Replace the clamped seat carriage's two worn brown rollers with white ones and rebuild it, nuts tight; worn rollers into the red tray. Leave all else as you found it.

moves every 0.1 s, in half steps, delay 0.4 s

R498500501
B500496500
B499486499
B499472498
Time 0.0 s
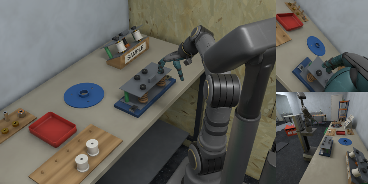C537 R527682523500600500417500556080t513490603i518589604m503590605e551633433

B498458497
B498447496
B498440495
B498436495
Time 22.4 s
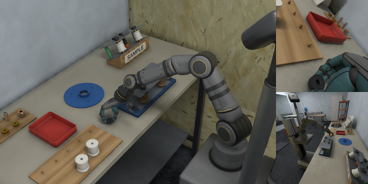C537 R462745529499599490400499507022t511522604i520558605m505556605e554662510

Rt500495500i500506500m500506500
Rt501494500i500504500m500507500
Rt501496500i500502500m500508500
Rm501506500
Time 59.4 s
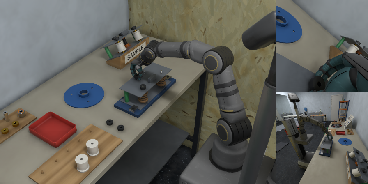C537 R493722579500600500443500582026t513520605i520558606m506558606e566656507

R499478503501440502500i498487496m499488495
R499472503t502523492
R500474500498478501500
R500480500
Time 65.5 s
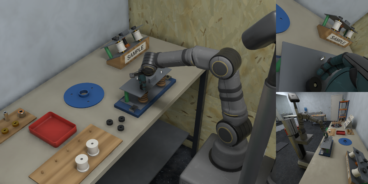C537 R500721560500600500482500598036t513515605i520564605m505563605e568650492

Rt500505499i500498499m500497499
Rt501517495i499492498m500492497
Rt503528489i498487496m499487494
Rt503531487i498485495m499485493
Rt504531487i498483495m499484493
R499498503500498500500
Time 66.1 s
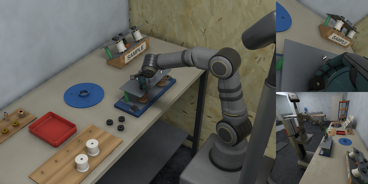C537 R500723560500600500481500598025t513520605i520558606m505558606e568650492

R499498503500496500500
R499498503500490500500
R501498502500484500500
R501500502500472500500
R502500503500460500500
R502500503500450500500
R502500503500442500500
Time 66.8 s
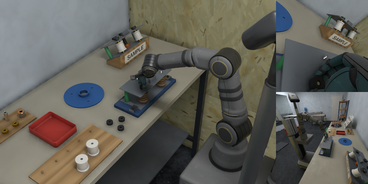C537 R500723560500600500479500598022t513522604i521557605m505556605e568650492

R502500503500438500500
R501500504500434500500t497530487m500487495
R499498503500432500500
R499498503501432502500t493530487m500489495
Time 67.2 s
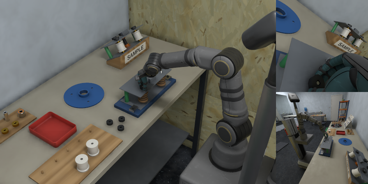C537 R500723560500600500462500593021t516522604i521557605m505555605e570649491

R497498502501432502500t491529487i498482493
R497498502501432502500
R498498501503436501500t489529487e514510541
R498498501501442502500
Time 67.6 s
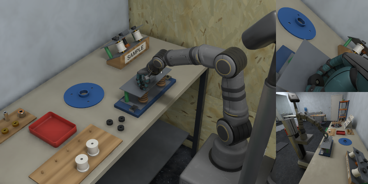C537 R500723560500600499438501578020t521523604i520558606m504553604e573649492

R501498504501458502500i498483495
hold
Rt501529488i497485495m501485494
hold
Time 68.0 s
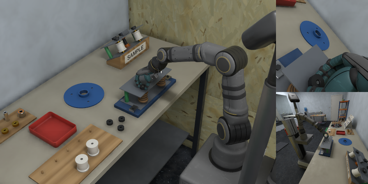C537 R500723560500600499413500549021t517522604i520557605m504555605e574650496

hold
R502498506
Rt502523492i498488497m499489496
Rt500508498i499496499m499496499
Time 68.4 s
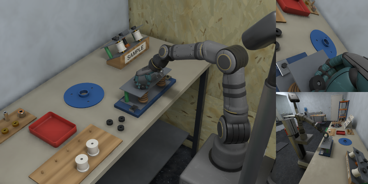C537 R500723560499600500405500532021t510523604i521556605m505556605e576651500

Rt500499500i500501500m499500500
Ri500501500m500501500
Rt499499500i500502500m501502500
Rt499498500i500502500m501503500
Rt500497500i499503500m500503500
hold
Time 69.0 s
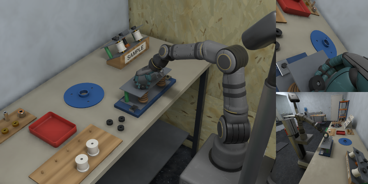C537 R500723560499600500405499532024t510521604i521557605m505557606e576651500

R496500498
R473500482500498500500t501499500i500499500
R453500474t502500500i500499500
R470500513500508500500
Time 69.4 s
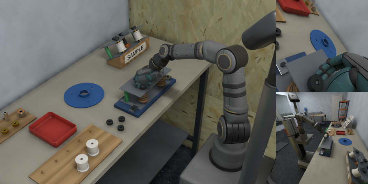C537 R500723561499600500405499532029t510519604i521560605m506560606e576651500

R508500560500522500500t503504500i499500500
R551500560500538500500t503509500
R573500525500546500500t498513499
R544500455500530500500t498511499
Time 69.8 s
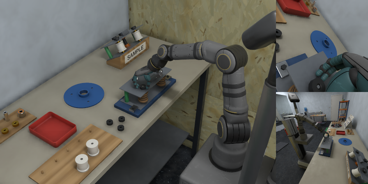C537 R497723559500600500405500532034t510514604i521561605m506561606e575651501

R499498408500502500500t499503500
R450500428500472500500t500499500
R427502468499456498500i501490499
R456502538499470498500t500498500m501491498
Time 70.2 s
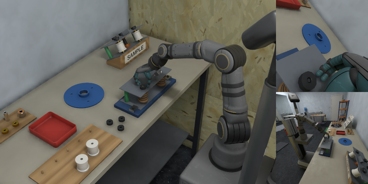C537 R501723565500600500411500545032t514516605i520561605m506561606e575651500

R502500591499498498500i500498500m500496499
R552500576500528500500m500499500
R577500534503544501500i500501500
R545502464501528502500t491509499
